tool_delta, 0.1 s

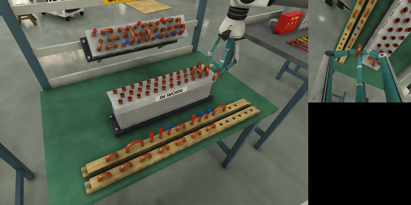R 269 398 597, -1 100 0, -46 0 89, 8, tips 0 -20 199, 5 3 199, -5 3 199. Base. Camera 620, 2 70 71, 100 -2 0

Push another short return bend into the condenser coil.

R515566484500500500492t500502500i497498499m503499499 B500500500
